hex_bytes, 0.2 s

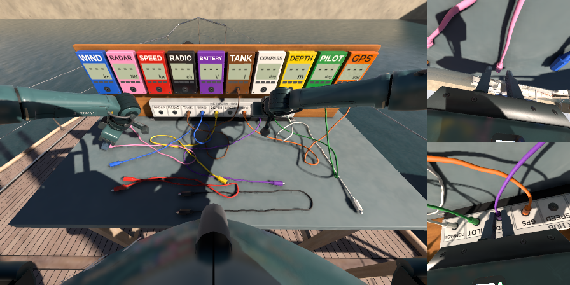R 191 382 532, 1 72 69, -100 0 1, 13. L -393 412 400, -65 76 1, 0 1 -100, 30. Base. Head 0 46. Camera 440, 0 72 70, 100 0 0

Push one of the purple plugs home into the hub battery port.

83C7F57C87FA7FA7F7FFF84A80584A8017717FDB91800800800800800
